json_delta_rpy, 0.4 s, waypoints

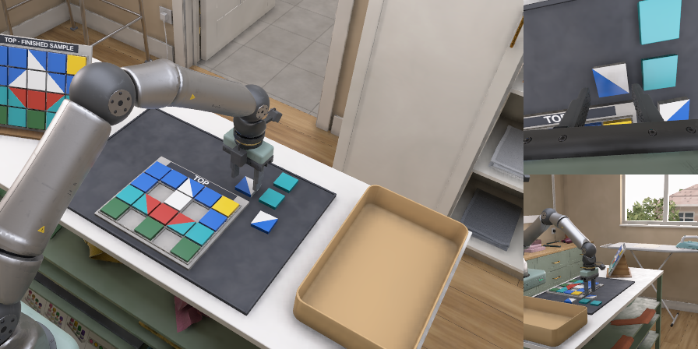R 651 -98 904, 0 0 -100, -8 -100 0, 54. Base. Camera -135 -557 1818, 63 33 -70, 53 -85 7

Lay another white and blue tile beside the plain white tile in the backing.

{"arm": {"position": {"x": 9.2, "y": -2.2, "z": -5.0}, "rotation": {"roll": 0.2, "pitch": -0.4, "yaw": 4.5}}, "base": {"forward": 0.0, "left": 0.2, "turn_left": 0.0}}
